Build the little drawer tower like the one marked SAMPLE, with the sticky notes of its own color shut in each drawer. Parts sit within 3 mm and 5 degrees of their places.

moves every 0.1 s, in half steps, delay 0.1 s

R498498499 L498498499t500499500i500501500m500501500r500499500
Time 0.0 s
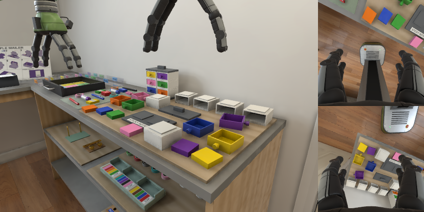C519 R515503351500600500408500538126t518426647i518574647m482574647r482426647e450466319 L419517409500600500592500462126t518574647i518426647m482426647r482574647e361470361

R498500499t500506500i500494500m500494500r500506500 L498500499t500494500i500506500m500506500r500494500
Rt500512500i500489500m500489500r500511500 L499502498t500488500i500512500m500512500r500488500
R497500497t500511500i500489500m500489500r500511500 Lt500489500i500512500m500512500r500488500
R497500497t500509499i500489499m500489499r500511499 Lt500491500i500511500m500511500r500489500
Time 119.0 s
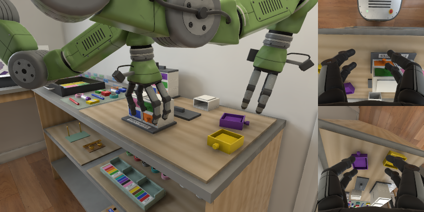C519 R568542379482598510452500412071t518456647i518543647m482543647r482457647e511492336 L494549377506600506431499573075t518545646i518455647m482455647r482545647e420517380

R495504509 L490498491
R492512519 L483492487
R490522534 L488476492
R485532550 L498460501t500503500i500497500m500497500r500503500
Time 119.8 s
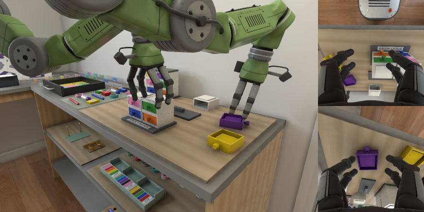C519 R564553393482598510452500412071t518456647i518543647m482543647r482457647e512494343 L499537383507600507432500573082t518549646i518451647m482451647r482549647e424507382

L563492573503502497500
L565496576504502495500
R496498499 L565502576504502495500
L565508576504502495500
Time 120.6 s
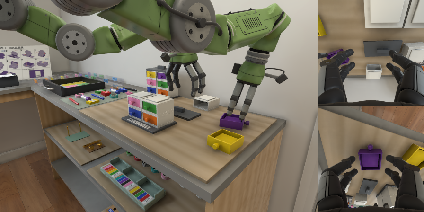C519 R564553394482598510452500412071t518456647i518543647m482543647r482457647e512494343 L526541414510599510434499575082t518549646i518451647m482451647r482549647e445501392

L562528573502502494500
L562526573504502493500
L554522564504502493500
L545518553
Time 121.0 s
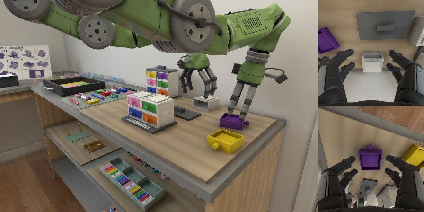C519 R564553394482598510452500412071t518456647i518543647m482543647r482457647e512494343 L540547430512599511435499576082t518549646i518451647m482451647r482549647e457494400

L531514536501502496500
L519508520
L507504511
L499498502
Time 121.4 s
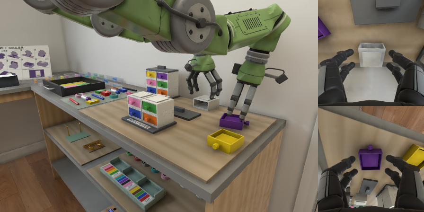C519 R564553394482598510452500412071t518456647i518543647m482543647r482457647e512494343 L547550438514598512436500577082t518549646i518451647m482451647r482549647e465485405

hold
L496498499
hold
hold
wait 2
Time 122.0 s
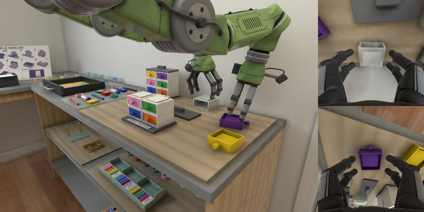C519 R564553394482598510452500412071t518456647i518543647m482543647r482457647e512494343 L547550437514598512436500577082t518549646i518451647m482451647r482549647e464485405

hold
R496496501 L494496500
hold
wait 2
Re503508503 L498506501e501512502
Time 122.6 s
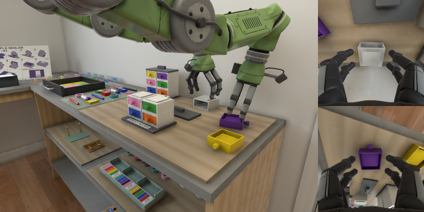C519 R564553394482598510452500412071t518456647i518543647m482543647r482457647e511494343 L547550438514598512436500577082t518549646i518451647m482451647r482549647e464485405

L497516503e501512502
L495528503e503502503
L498532501t500496500i500503500m500502500r500497500
L496528501t500494500i500505500m500504500r500495500
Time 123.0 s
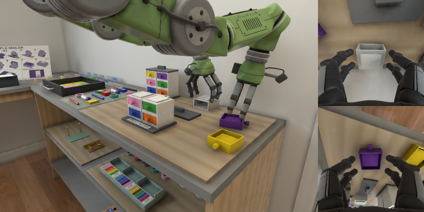C519 R564553394482598510452500412071t518456647i518543647m482543647r482457647e512496343 L547555438514598512436500577082t518549646i518451647m482451647r482549647e464487405

L496516499
Li500505500m500505500r500495500
L496500499t500501500i500502500m500502500r500498500
Lt500497500i500507500m500507500r500493500
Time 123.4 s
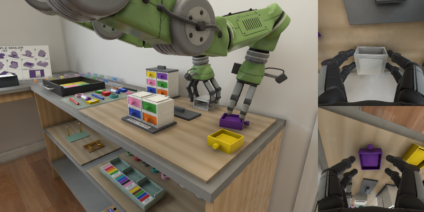C519 R564553394482598510452500412071t518456647i518543647m482543647r482457647e512495343 L547558438514598512436500577074t518545646i518455647m482455647r482545647e465487406

Lt500492500i500512499m500512499r500488499
Li500512499
L496496501r500488499
L494484498
L491470495
L474456482
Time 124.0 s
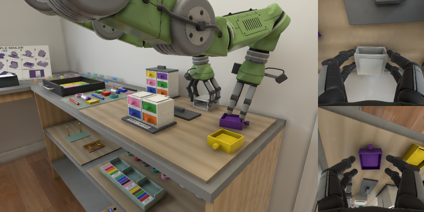C519 R564553394482598510452500412071t518456647i518543647m482543647r482457647e512495343 L547557438514598512436500577072t518544647i518456647m482456647r482544647e464487405

L456448466502498499500
L438448448
L427448438500498500500
L422450435498496501500
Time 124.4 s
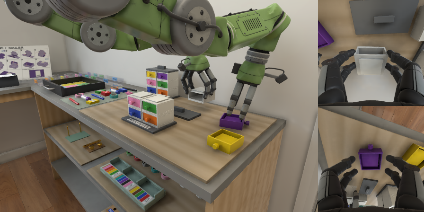C519 R564553394482598510452500412071t518456647i518543647m482543647r482457647e512495343 L539547431515598513435500576072t518544647i518456647m482456647r482544647e455497400

L423452435
L425454436499498502500
L423454435499498502500
L422458435499496504500
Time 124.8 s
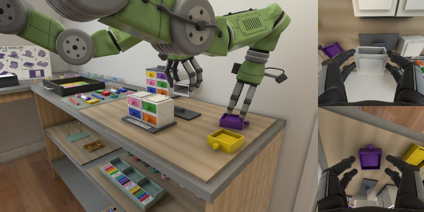C519 R564553394482598510452500412071t518456647i518543647m482543647r482457647e512495343 L520535415516598513433501575072t518544647i518456647m482456647r482544647e439505391

L422468435
L427486438499498502500
L436500447499498502500
L455506463
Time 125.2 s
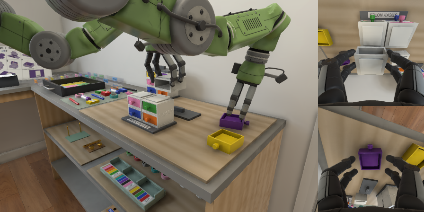C519 R564553394482598510452500412071t518456647i518543647m482543647r482457647e512495343 L506530403515598513432501573072t518544647i518456647m482456647r482544647e429506387

L471506477
L487504488
hold
hold
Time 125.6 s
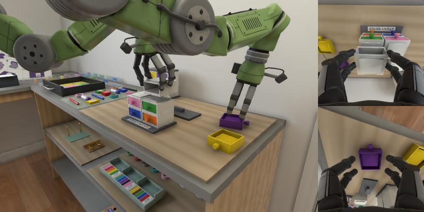C519 R564553394482598510452500412071t518456647i518543647m482543647r482457647e512495344 L499531397514598513432500573072t518544647i518456647m482456647r482544647e423507384

hold
hold
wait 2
L498500499
hold
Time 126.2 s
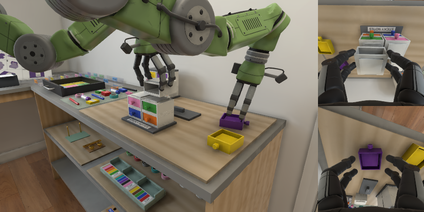C519 R564553394482598510452500412071t518456647i518543647m482543647r482457647e512495344 L499531397514598513432500573072t518544647i518456647m482456647r482544647e423507384

hold
hold
L493504496500498500500
L488510492
L486510492
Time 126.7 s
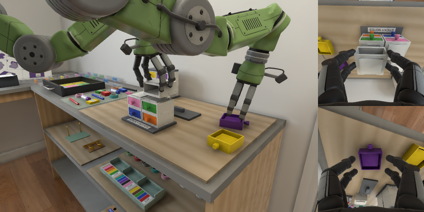C519 R564553394482598510452500412071t518456647i518543647m482543647r482457647e512495344 L499532397514598513431500572072t518544647i518456647m482456647r482544647e423507384

L488508492501498498500e488502498
L492508493e490500499
L496508499e496500501
L498510501e498500501
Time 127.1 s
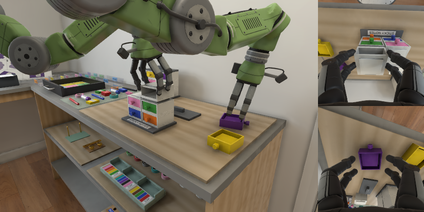C519 R564553394482598510452500412071t518456647i518543647m482543647r482457647e512495344 L497534395514598514430500572072t518544647i518456647m482456647r482544647e420508384

Re502500501 L498508499t500495500i500508500m500508500r500491500e498498501
L496506499t500498500i500503500m500503500r500497500
Lt500501500i500499500m500499500r500501500
Lt500501500i500499500m500499500r500501500
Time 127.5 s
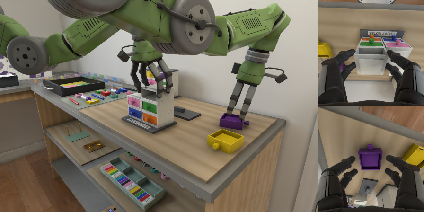C519 R564553394482598510452500412071t518456647i518543647m482543647r482457647e512495344 L497536396514598514430500572075t518545647i518455647m482454647r482545647e419508384

Lt500502500i500498500m500498500r500502500
L498500499t500503500i500498500m500498500r500502500
Lt500505500i500495500m500496500r500505500
Li500496500r500504500
Lt500502500
R498500499 L498496501
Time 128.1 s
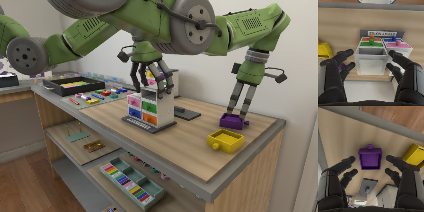C519 R564553394482598510452500412071t518456647i518543647m482543647r482457647e512495344 L497536395514598514430500572084t518550647i518451647m482451647r482549647e419508384

R500508500500502500500 L498484501
R501520498 L498472501
R501532498 L499460504500496500500
R500536500t500503500i500497500m500497500r500503500 L499456510499490502500t500501500i500499500m500498500r500501500
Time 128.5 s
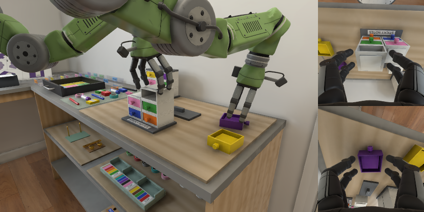C519 R565556394482598510451500413071t518456647i518543647m482543647r482457647e512496344 L497532396514598514430500571084t518550647i518450647m482451647r482550647e419507384

R498530499500500500500t500505500i500495500m500495500r500505500 L499468523499480502500
R496520499 L499482531498474501500
Rt500505500i500496500m500496500r500504500 L500492535497468503500r500501500
Ri500495499m500495499r500505499 L501496540497466503500
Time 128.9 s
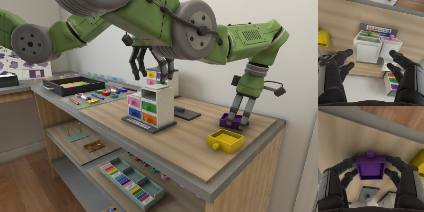C519 R565562394481598510451500413064t518460647i518540647m482540647r482460647e512497344 L497526401511598514420500559085t518551647i518450647m482449647r482550647e422501385

Rt500505499i500491499m500491499r500509499 L500498542498464501500
L501498540496464501500
Rt500505499 L501502540496466501500
R498494501 L500506542496466501500
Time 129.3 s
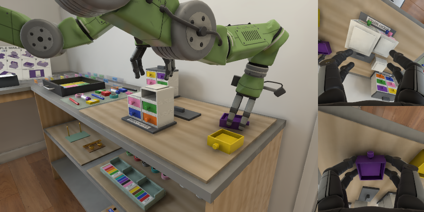C519 R565562394482598510451500413062t518461647i518539647m482539647r482461647e512498344 L498526410505599513406500535085t518551647i518450647m482449647r482551647e426498388

R498482501 L500512542498464501500
R496472501500504500500 L501514540498464499500
R489470501500510500500 L501516540496466499500
R480472504500516500500 L500516542496466499500
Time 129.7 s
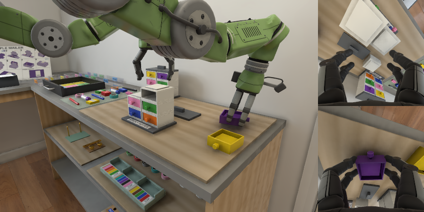C519 R564559394482598510449500414062t518461646i518539647m482539647r482461647e512497344 L498530419501599511400500509085t518551647i518450647m482449647r482551647e430498392

R472480508500526500500 L500516542496466499500
R467490511500532500500 L499516539496466499500
R464494510499536502500 L499516539496464499500
R463492512499538502500 L500516542496464499500
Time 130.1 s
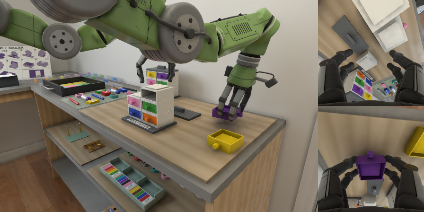C519 R558555396485598514430500428062t518461646i518539647m482539647r482461647e505499341 L499534429498600507402500479085t518551647i518450647m482449647r482551647e434500398

R463492512502536501500 L500516542497466497500
R463494512502536501500 L501520540499466498500
R461494511500536500500 L501526540499466498500
R463494512500536500500 L500532542497466497500
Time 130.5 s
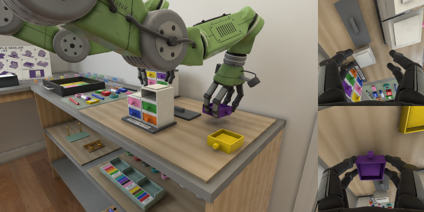C519 R551554399489598518415500448062t518461646i518539647m482539647r482461647e499501339 L500538437498600504410500457085t518551647i518450647m482449647r482551647e436503402

R463498512500538500500 L501538540497464497500
R463500512499536502500 L499540539497466497500
R464498510499534502500 L498536535499470496500
R466490509500532500500 L498528527499474496500
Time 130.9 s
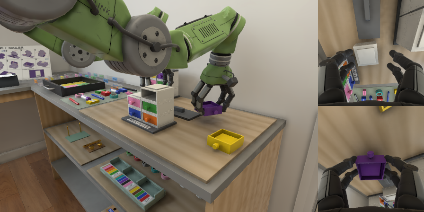C519 R542554402495598520403500477062t518461646i518539647m482539647r482461647e491503336 L500548447499600501426500433085t518551647i518450647m482449647r482551647e438508408

R466470500500526500500 L499520518499482498500
R464444493500522500500 L499510510501490498500
R464420489500518500500 L497504503
R460406486500516500500
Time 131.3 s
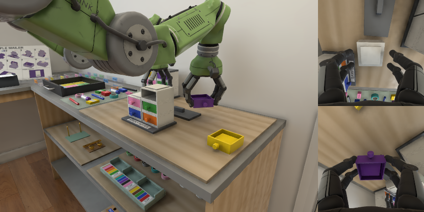C519 R536545402499598521400501493062t518461646i518539647m482539647r482461647e486502333 L500551450500600500432500426085t518551647i518450647m482449647r482551647e438508409

R455404482499518502500
R450414479499520502500
R439440475499526502500
R427464472499530502500e460496465
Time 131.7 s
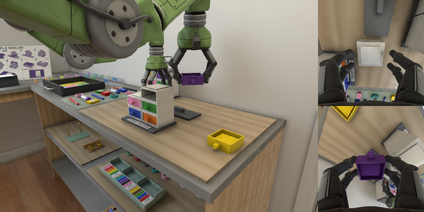C519 R526526398503598521400501509062t518461646i518539647m482539647r482461647e481495329 L500551450500600500432500426085t518551647i518450647m482449647r482551647e438509409

R420484467499534502500e458510460
R418496467499536502500e459514454
R416500466499536502500e461508451
R416500466498536501500e467504450
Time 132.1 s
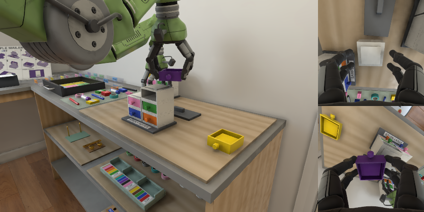C519 R509523391508598520406500535062t518461646i518539647m482539647r482461647e471496320 L500551450500600500432500427085t518551647i518450647m482449647r482551647e438509409

R416500466498536501500e475502451 Le496466499
R418502467499536502500e483504453 Le496466499
R426504469499532502500e491502460 Le496466499
R435508474499528502500e499504468 Le496466499
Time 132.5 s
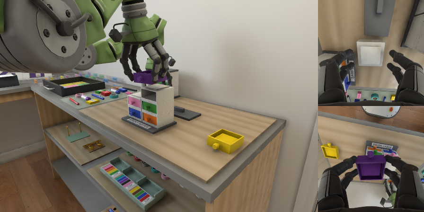C519 R492523384513598518419500559062t518461646i518539647m482539647r482461647e465497308 L500551450500600500432500427085t518551647i518450647m482449647r482551647e438510409

R449526481499520502500 Le496466499
R465544485498514501500 Le496466499
R476554491498510501500 Le496466499
R481552494499508502500 Le496466499
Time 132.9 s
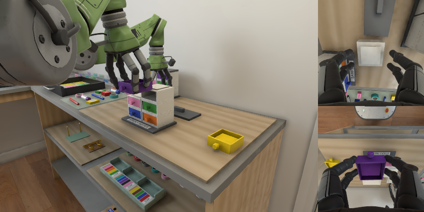C519 R482530380515598515429501570062t518461646i518539647m482539647r482461647e465500302 L500551450500600500432500427085t518551647i518450647m482449647r482551647e438510409

R489530497 Le496466499
Le496466499
R499500498 Le496466499
Le496466499
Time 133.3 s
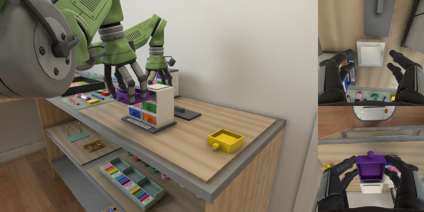C519 R480536380515598514431500572062t518461646i518539647m482539647r482461647e465503299 L500551450500600500432500427085t518551647i518450647m482449647r482551647e438510409

hold
hold
R505504506
R510510509
R506508508
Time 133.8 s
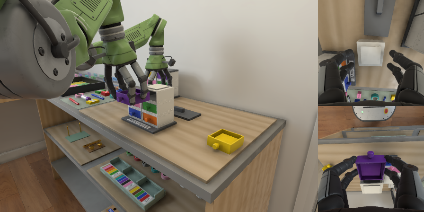C519 R481537381515598514431500572062t518461646i518539647m482539647r482461647e465503300 L500551450500600500432500427085t518551647i518450647m482449647r482551647e438510409

hold
hold
hold
R499498498
hold
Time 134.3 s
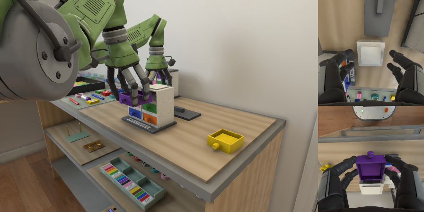C519 R482537381515598514431500572062t518461646i518539647m482539647r482461647e465504301 L500551450500600500432500427085t518551647i518450647m482449647r482551647e438510409

hold
hold
hold
R499500498 L501498498
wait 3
R503500503
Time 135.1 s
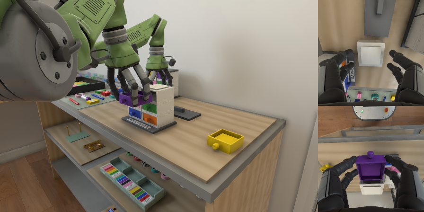C519 R482538381515598514431500572062t518461646i518539647m482539647r482461647e465504300 L500551450500600500432500427085t518551647i518450647m482449647r482551647e438509409

R510502509
R510500509 L498498499
R508498509
R508498509
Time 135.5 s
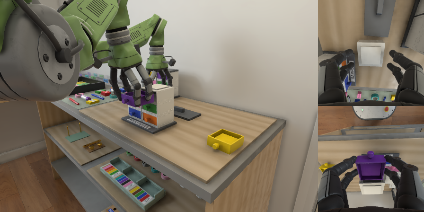C519 R484538383515598514431500572062t518461646i518539647m482539647r482461647e465504302 L500551450500600500432500427085t518551647i518450647m482449647r482551647e438509409

R510498509
R511498512
R514500515
R513500512
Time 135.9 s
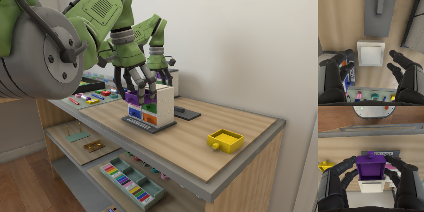C519 R486538385515598514431500572062t518461646i518539647m482539647r482461647e465504305 L500551450500600500432500427085t518551647i518450647m482449647r482551647e438509409

R508498507
R501498502
hold
hold
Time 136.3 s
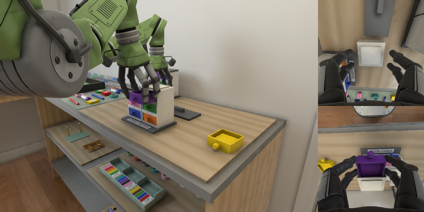C519 R489538387515598514431500572062t518461646i518539647m482539647r482461647e465505308 L500551450500600500432500427085t518551647i518450647m482449647r482551647e438509409

hold
R500500500t500502500i500496500m500496500r500504500
R500502500t500499500i500499500m500499500r500501500
Ri500501500m500501500r500499500
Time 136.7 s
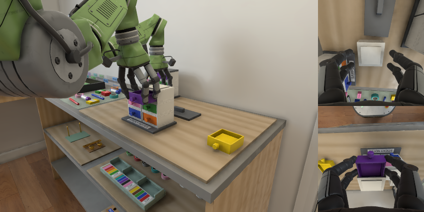C519 R489538387515598514431500572063t518460647i518539647m482539647r482461647e466505308 L500551450500600500432500427085t518551647i518450647m482449647r482551647e438509409

Rt500498500i500502500m500502500r500498500
Rt500498500i500503500m500503500r500498500
R495500496t500497500i500503500m500503500r500497500
R484500485498498501500t500496500i500505500m500505500r500496500
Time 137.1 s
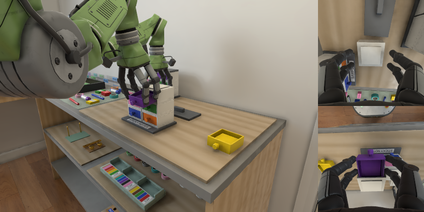C519 R488538387515598514431500572067t518458647i518541647m482541647r482459647e465505308 L500551450500600500432500427085t518551647i518450647m482449647r482551647e438509409

R469502470494498505500
R452504452491500510500
R445506440490500514500i500501500m500501500
R473514438491500510500r500499500
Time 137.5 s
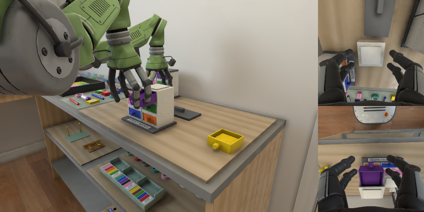C519 R481539379510599510430500572074t518455647i518545647m482545647r482455647e465503302 L500551450500600500432500427085t518551647i518450647m482449647r482551647e438509409

R507520442494500505500e486512456 Le502498501
R520520454e485522468
R522516469e485518481 Le502502501
R517510484
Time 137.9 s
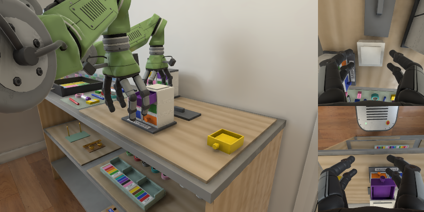C519 R482543368507600507430500572075t518455647i518545647m482545647r482455647e463503292 L500551450500600500432501426085t518551647i518450647m482449647r482551647e438510409

R512502495
R508494502
R507486506
R508484509
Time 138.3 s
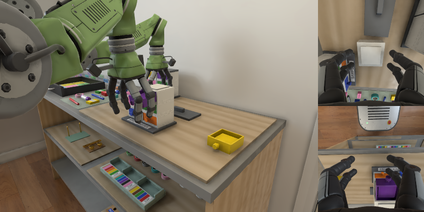C519 R484543367507600506430500572075t518455647i518545647m482545647r482455647e461505292 L500551450500600500432500427085t518551647i518450647m482449647r482551647e438510409

R510484509
R513484512
R516486517
R521490521
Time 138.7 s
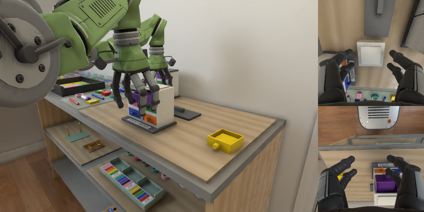C519 R487540370507600506430500572075t518455647i518545647m482545647r482455647e462503296 L500551450500600500432500427085t518551647i518450647m482449647r482551647e438510409

R524494524
R522500523
R519500520
R514498515
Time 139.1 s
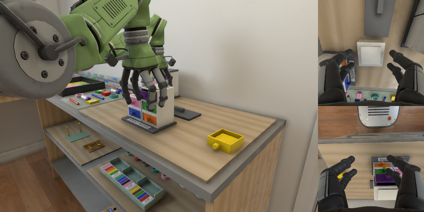C519 R493539376506600506430500572075t518455647i518545647m482545647r482455647e463503304 L500551450500600500432500427085t518551647i518450647m482449647r482551647e438510409

R508498509
R501500502
hold
hold
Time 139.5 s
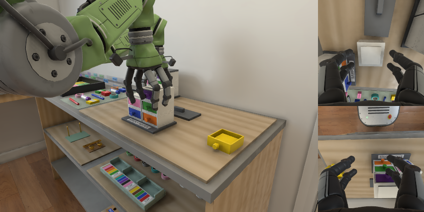C519 R494539377507600506430500572075t518455647i518545647m482545647r482455647e464503306 L500551450500600500432500427085t518551647i518450647m482449647r482551647e438510409

R492496491 L498512499
R486488485 L500524500498500501500t500497500i500503500m500502500r500498500
R489470488 L500526500t500495500i500505500m500505500r500495500
R499456496r500499500 L498522499
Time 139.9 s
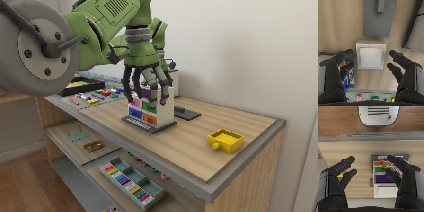C519 R493536375507600507430500572075t518455647i518545647m482545647r482455647e463502304 L500555450499600499432499427081t518548647i518452647m482451647r482549647e438510409

R522454503499500502500 L498512499t500497500i500505500m500505500r500495500
R548460508 L498502499i500505500m500505500r500495500
R574472516498502501500 Lt500499500
R590484521 Lt500498500m500503500
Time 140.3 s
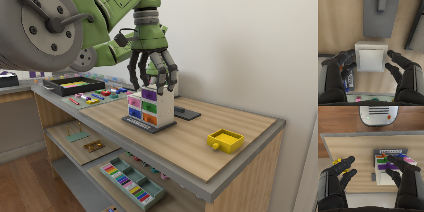C519 R500528376506600506430500572075t518455647i518545647m482545647r482454647e464497308 L500557450500600499432499427074t518546647i518456647m482456647r482544647e438511409

R592502520498502501500 Lt500497500i500499500m500500499r500500499
R588522518 Lt500498500i500505500m500505500r500495500
R576546517 L499486498t500497500i500508500m500508500r500492500
R565566513500502500500e531530528 L497470497500504500500
